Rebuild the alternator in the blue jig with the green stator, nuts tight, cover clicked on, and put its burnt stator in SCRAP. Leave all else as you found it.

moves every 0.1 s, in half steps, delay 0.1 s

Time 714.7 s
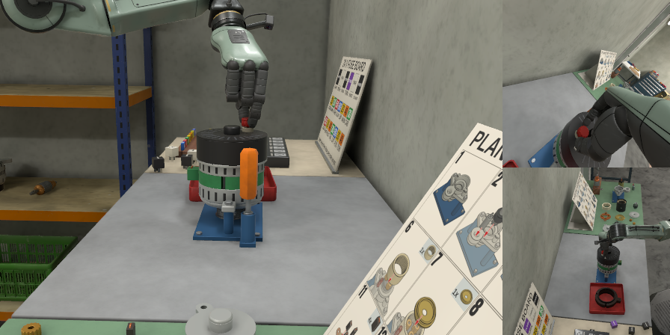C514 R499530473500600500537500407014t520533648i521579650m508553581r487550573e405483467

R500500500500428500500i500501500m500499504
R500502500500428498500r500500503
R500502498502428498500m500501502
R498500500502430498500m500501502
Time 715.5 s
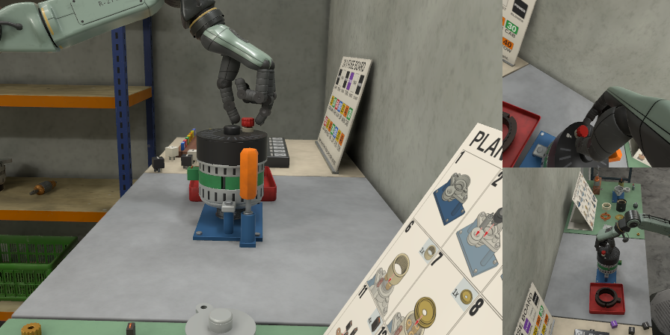C514 R499530473500600499599500489013t520533648i521579650m508552590r487549580e387493454

R500500500502490498500t500503501
R498500500502524500500t500499501i500499500
R498502500502550500500t500504499i501494498m500500498r500500499
R500502502500562500500t501510497i502488496m500499496r500500496
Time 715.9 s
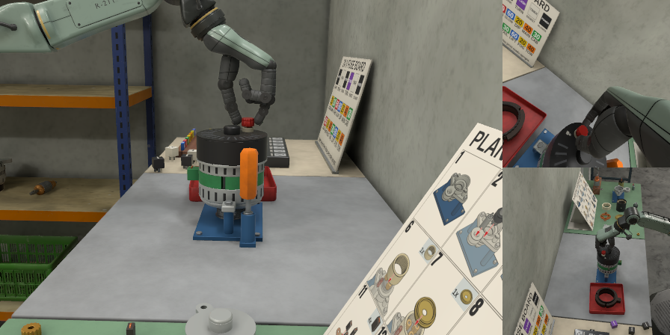C514 R499529473500600500600500498010t520535649i521576651m508552590r487549580e387493453

R500500502498566502500t501513496i502485495
R500500500500568502500t502512496m500500496r500500496
R500500500500570500500t503513496i502485496m500500496r500500497
R500498500498572500500m500500496r500500497
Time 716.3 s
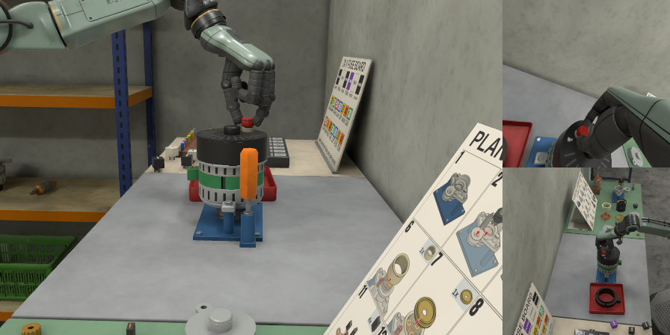C514 R499530473500600501587500451007t518537648i521574649m508551586r487549575e390491458

R500498502498572502500t503514496i502486496m500500496r500501497
R500500502500572502500m500500496r500501497
R500500500500574502500
R500498500500574502500t502507498i501493498m500500499
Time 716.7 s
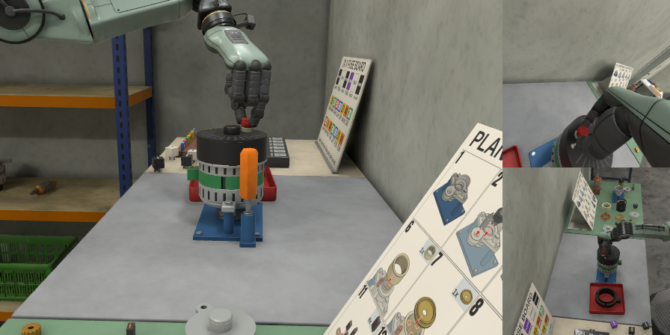C514 R499530473501600501549500413007t518536648i521574650m508552580r487550571e401486465

R500498500500572502500t501500500i500501500m500500502r500499502
R502498500500556502500t500499500
R500498500500526502500r500500501
Rt501499500i500501500
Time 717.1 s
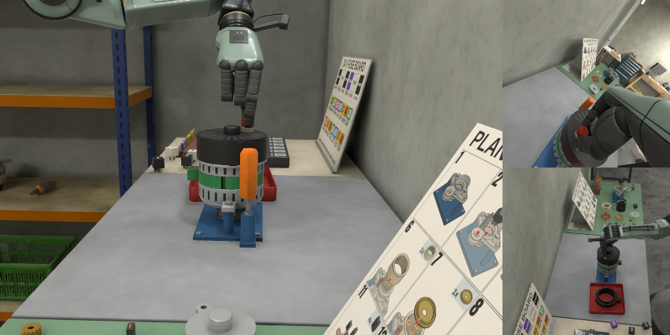C514 R499530473501600500500500400010t518535648i521575650m509552581r487549572e415475471

Rt501499500
R500500500t501498500i499503500
R502502500500484500500i499502500
R502502500500458500500i499503500m500500503r500499502
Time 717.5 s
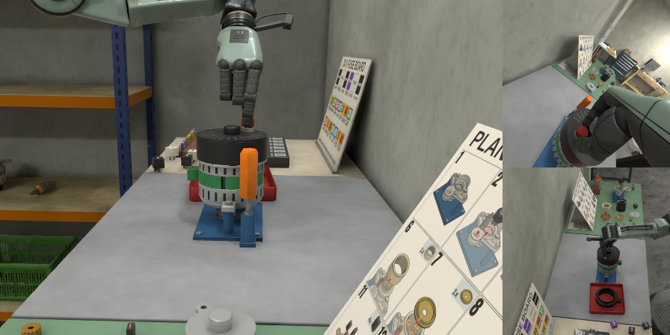C514 R499530473500600500498500400012t519533648i521577650m509552581r487549572e416475471

R498500500500438500500m500501504r500499505
R496498499500430500500m499501505r500499506
R498498500500428500500i500501500m499501504
R500500500500428498500r500500503
